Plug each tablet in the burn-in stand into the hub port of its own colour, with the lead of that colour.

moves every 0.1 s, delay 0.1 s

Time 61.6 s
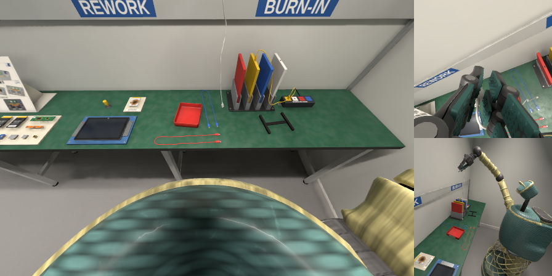C554 R518471408469576557566560455012e617481304

R556527485492504503500e544522484
R554532486492505503500e543524484
R552537488492505503500e540526484
R550540490492505503500e537528485
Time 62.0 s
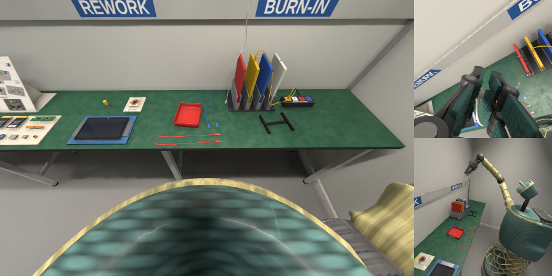C554 R543484402469581550560558445012e637491296

R548542493492505503500e535529487
R546543494492505502500e532529487
R545545494492505502500e530529487
R545545495492505502500e528530487
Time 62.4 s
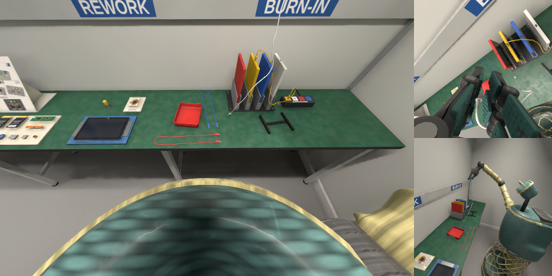C554 R564503399469585543553553434012e652505290

R545545496492505502500e526530487
R544546497492505502500e524530487
R543546497492505502500e521529487
R542547497492505502500e519529489
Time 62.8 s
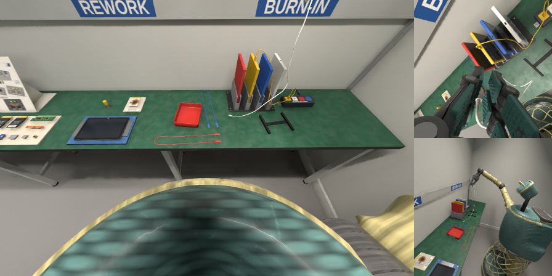C554 R584523398469588535546547424012e663518284

R542547498492506502500
R542547499492506501500
R541548500493506501500
R540548501493506501500
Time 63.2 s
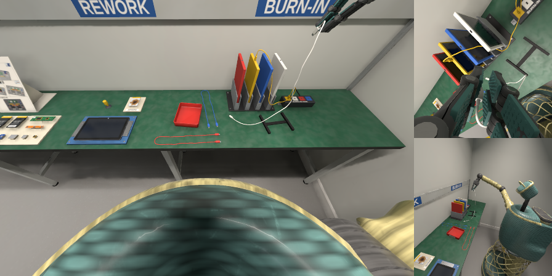C554 R603545398469591528537538415012e670531279

R539549502492506501500
R539550504492506501500e508522497
R537550507493506500500e506521500
R535551510493506500500
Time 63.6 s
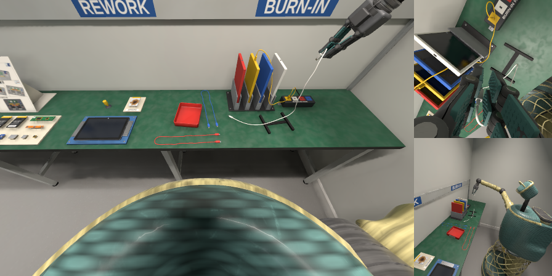C554 R621567400469593520528529409012e674540277

R532551513493506500500
R529552517493507500500
R524552523493507500500
R519552529493506500500e489504531
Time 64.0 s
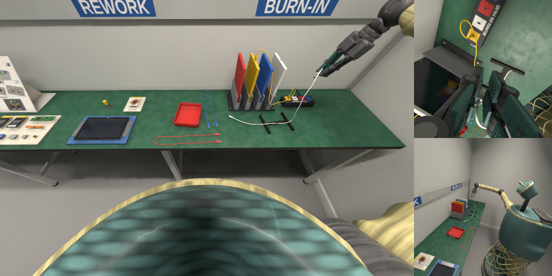C554 R634590408469595512519518403012e672543283

R516551533493506500500e485504539
R515549536493507499500e480503544
R512546539493507499500e475506549
R509543540494506499500e472511551
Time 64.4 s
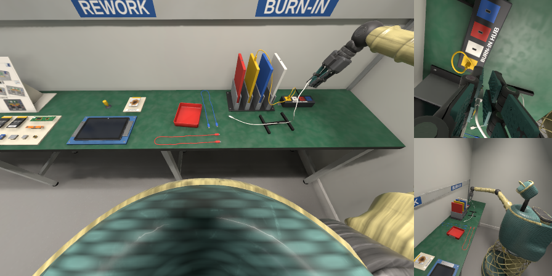C554 R641613424470595503510506401012e664546303

R504541529495505499500
R500537514496505499500
R499527504
R498518501
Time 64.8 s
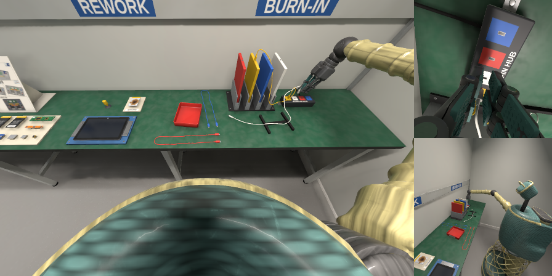C554 R642629432470596498503499400012e656551315

R498509500
hold
hold
hold
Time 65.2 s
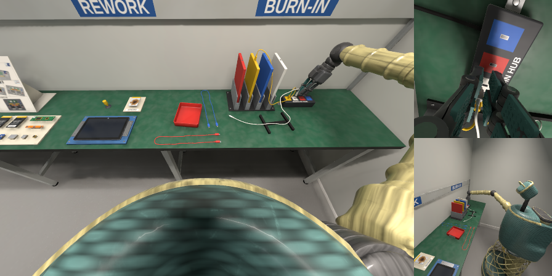C554 R642632432471596499503500400012e656551315

hold
hold
hold
R498499499
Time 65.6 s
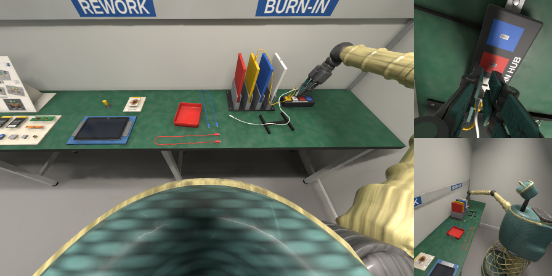C554 R642631432471596499503500400012e656551315

hold
hold
hold
hold
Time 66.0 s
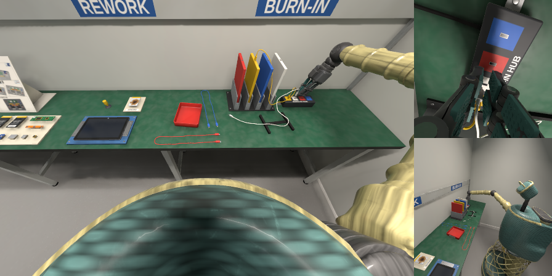C554 R642631432471596499503500400012e657551315

hold
hold
R500500498
R500501496
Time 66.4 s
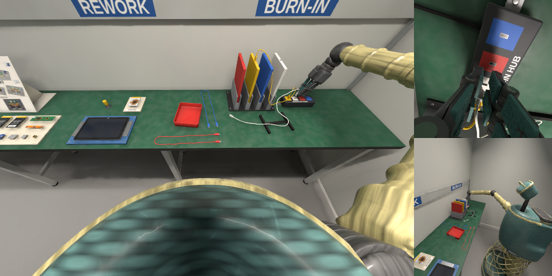C554 R642632432471596499503499400012e657551314

R500502495
R500502496
R499502498
R499502500
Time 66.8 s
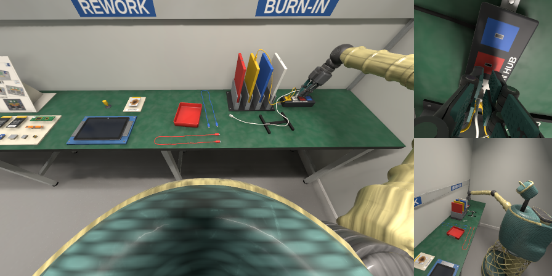C554 R642633430470596499503500400012e658552313

R499502500
R500502500
R500503500
R499504500
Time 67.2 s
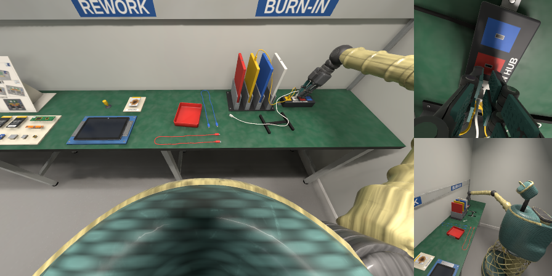C554 R642634431470595499503500400012e658552314

R499505499
R500507499
R500508499
R500510500
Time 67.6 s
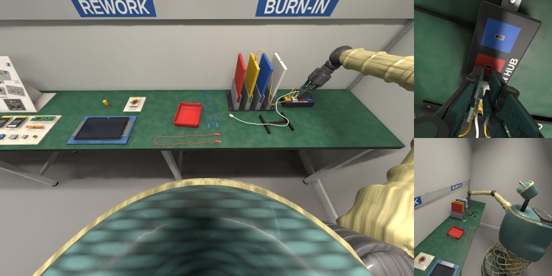C554 R642634431469595499503500400012e658553314

R499511500
R499513500
R500513500
R500500500500500499500
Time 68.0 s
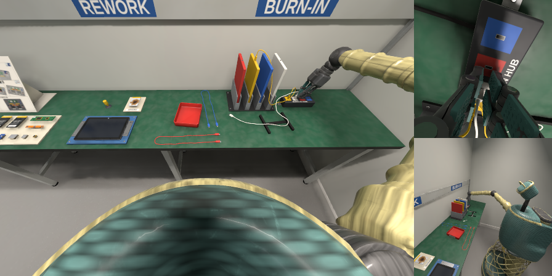C554 R642636431469595499503500400012e658553314

hold
hold
hold
hold
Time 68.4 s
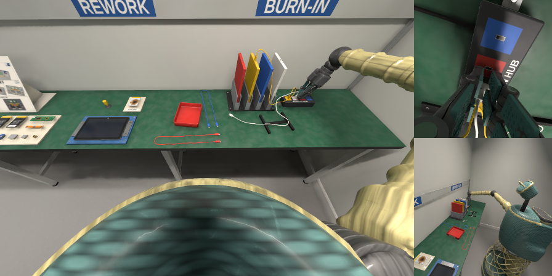C554 R642635430470595499503500400012e658552314

hold
R500496500500500499500
R500495500
hold
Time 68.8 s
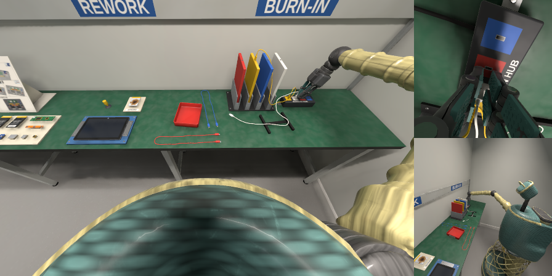C554 R642635430471596498503499400012e657552313

hold
R500495500
hold
hold
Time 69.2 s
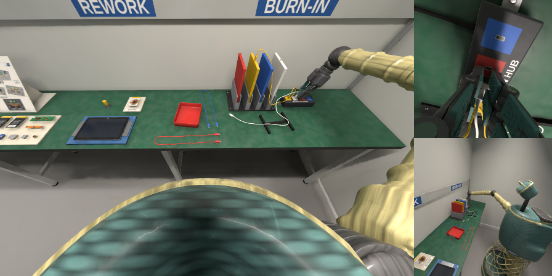C554 R642635430471596498503499400012e657552313

hold
hold
hold
hold
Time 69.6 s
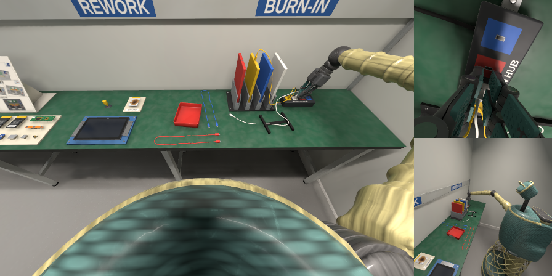C554 R642635430471596498503499400012e657552313

hold
hold
R499498499500500500500
hold
hold
hold
R499499500500500500500
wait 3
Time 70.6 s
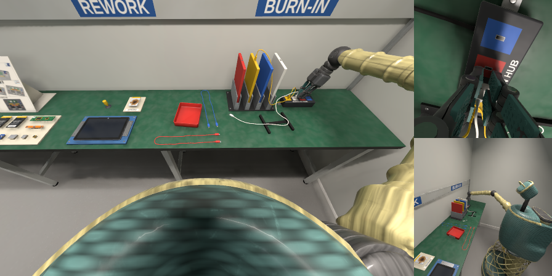C554 R642635430471596499503500400012e657552314

R499499499500500500520
hold
hold
hold
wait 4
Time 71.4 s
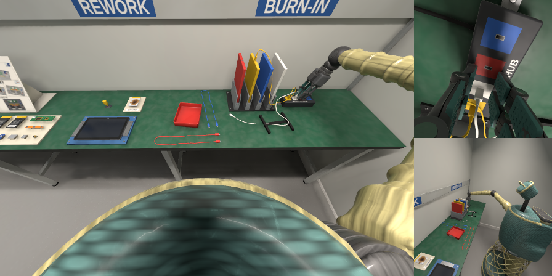C554 R642635430471596499503500400032e657552314

R500497500
R503484500
R507469500
R510456500
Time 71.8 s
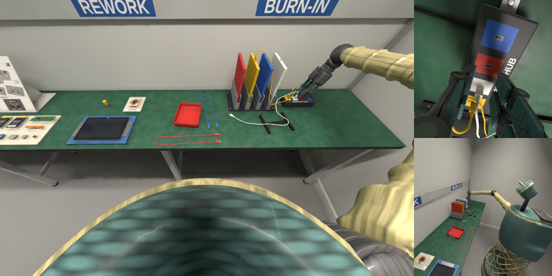C554 R643629430471596499503500400032e657549313

R511451500
R509450500501498501500e500487495
R505452497504495501500e505489489
R495465483509490503500
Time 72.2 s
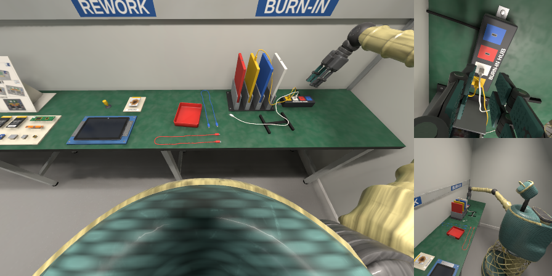C554 R648608430470595501507503400032e658543309

R484478467514485504500
R479489458517482503500
R476495457518481503500
R471501460518481502500
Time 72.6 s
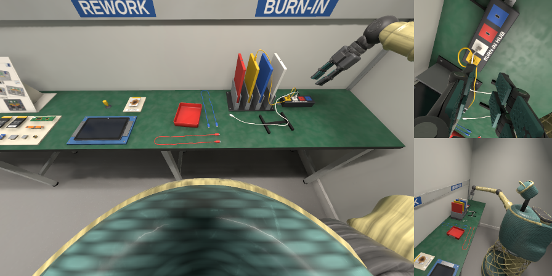C554 R640601414464592515531527409032e672547285

R467504462518481501500
R462507465518481500500
R459509469518482499500
R456512474518482498500
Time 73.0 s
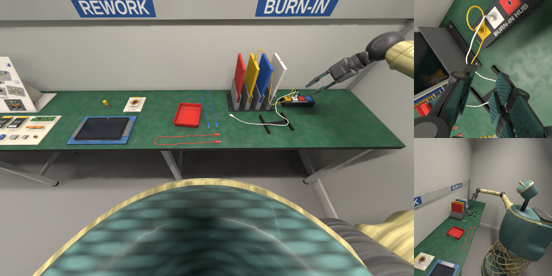C554 R624604399459586529554549431032e680559266

R454513477518481497500
R453514480518481496500
R452515482518481495500
R452516485518481495500
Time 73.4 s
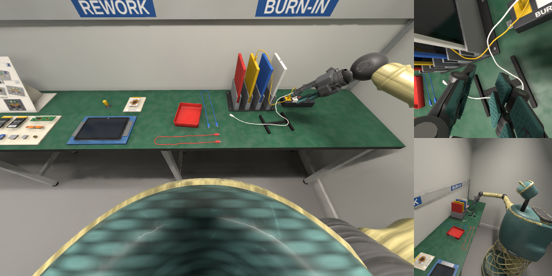C554 R605610389454580540572559464032e683566257

R452516488517482494500
R450516491517482493500
R448514494518481493500e498499513
R448513498517481492500
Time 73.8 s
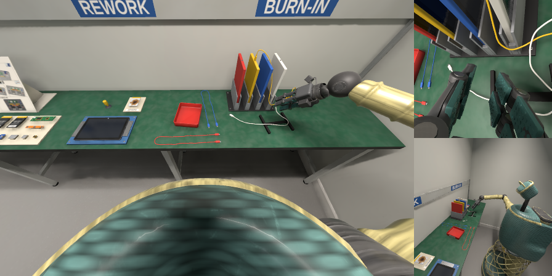C554 R584616385450573547583556502032e683565260

R449513503517482491500
R449512509517482491500
R450511513518481491500
R451512515518481491500e484487546
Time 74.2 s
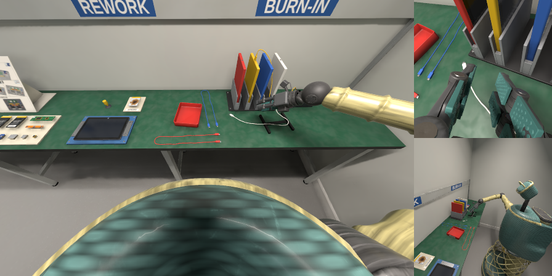C554 R562621388446567551584539538032e678558276

R452513517518481491500e480490549
R453516518518481490500e479493549
R456520518518482490500e478499547
R467524514516485492500e483507536
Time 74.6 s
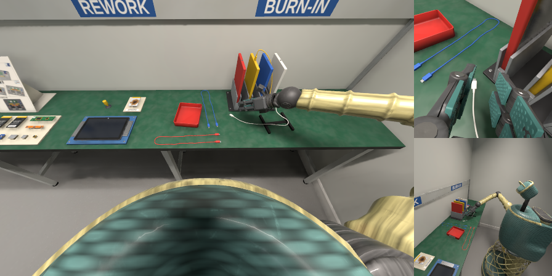C554 R542629395441561552573512568032e669555298

R479527509512488493500e488515525
R488523506507493496500e493516516
R493517504e497513509
R496509502e499507504
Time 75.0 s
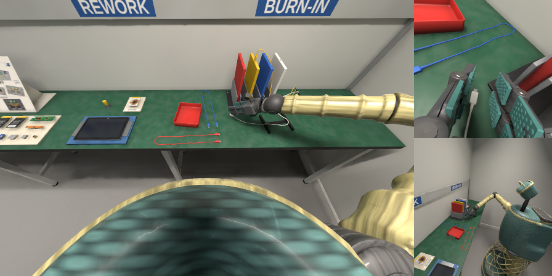C554 R535638398438559552565500576032e664561306

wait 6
R500500500
hold
hold
R500501499500500500487
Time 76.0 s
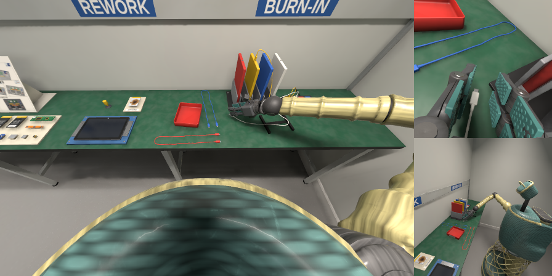C554 R535639399438559553565500576032e664561306

R499502499
R498504499
R498505499
R498505499
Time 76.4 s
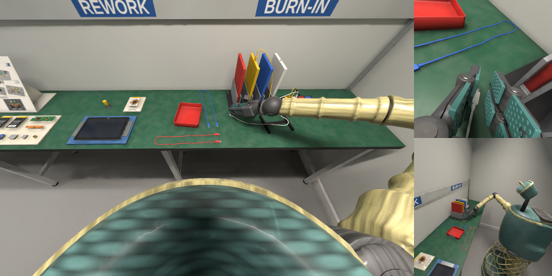C554 R535640398438559552565500576019e664563306

R499504499
R499505499
R499505499
R500504500
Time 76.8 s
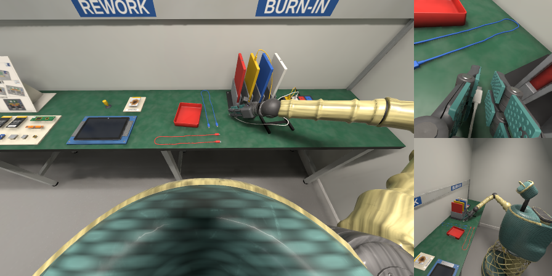C554 R535643398438559552565500576019e664565307

R500503500
R499503500
R499502500
R500502500
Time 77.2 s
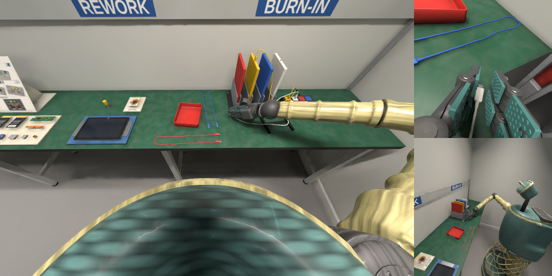C554 R535644398438559552565500576019e664565307

R500502500
R500500500
hold
hold
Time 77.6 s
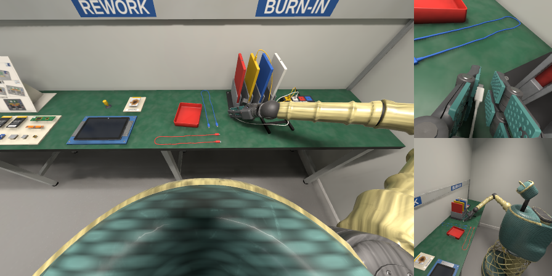C554 R535644398438559552565500576019e664566307

hold
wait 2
R499500500500500500481
hold
R500499500
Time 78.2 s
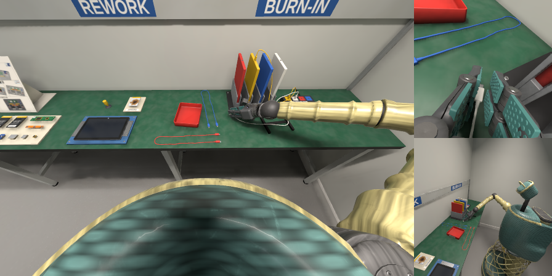C554 R535644398438559552565500576012e664566307

hold
hold
hold
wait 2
R499485500498501501500
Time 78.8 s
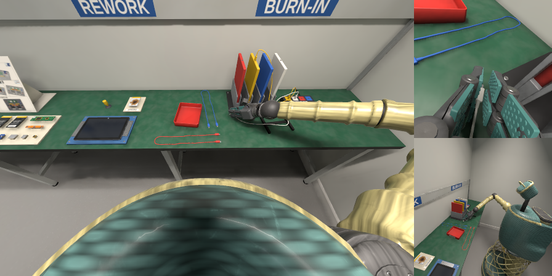C554 R535644398438559552565500576012e664565307

R500470499495503502500
R504460493488509505500
R509455486482515509500e507474480
R515456479479518510500e513482471
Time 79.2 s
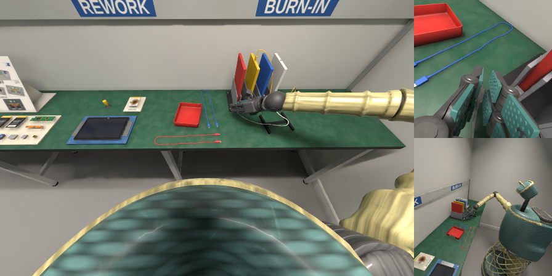C554 R537628395440562551574518565012e666554302

R518460473478518511500e515488466
R520462471477519511500e517495463
R521463471477520510500
R524462474478520510500
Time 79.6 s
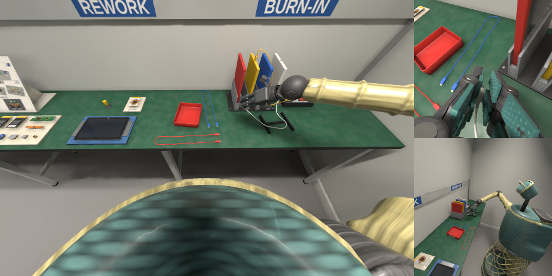C554 R546611383444570545583547531012e673551286

R526462480478520510500
R528461490477519510500
R530461502477519509500
R530465517477520509500
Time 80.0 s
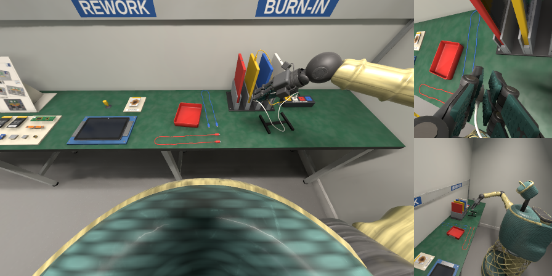C554 R559594379446576537578562488012e677550275

R529469528478520508500
R527473534478520508500e490485519
R526475536478520507500
R526477538478519507500
